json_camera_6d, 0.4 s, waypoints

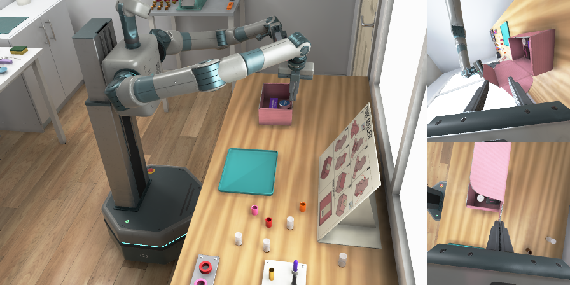R 318 -183 1745, 7 63 78, 98 9 -16, 2. L 313 -408 1979, 7 68 -73, 24 70 68, 56. Base. Camera 1104, -8 -79 -60
{"right": {"position": [0.318, -0.183, 1.745], "rotation": [0.175, -0.774, 0.609, 0.982, 0.093, -0.164], "gripper": 0.002}, "left": {"position": [0.313, -0.408, 1.979], "rotation": [-0.969, 0.218, 0.114, 0.237, 0.697, 0.677], "gripper": 0.056}, "base": [0.000, 0.000, 0.000]}

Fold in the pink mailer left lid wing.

{"right": {"position": [0.318, -0.183, 1.745], "rotation": [0.175, -0.777, 0.604, 0.982, 0.096, -0.162], "gripper": 0.000}, "left": {"position": [0.341, -0.421, 2.006], "rotation": [-0.620, 0.101, 0.778, 0.754, 0.350, 0.556], "gripper": 0.056}, "base": [0.000, 0.000, 0.000]}
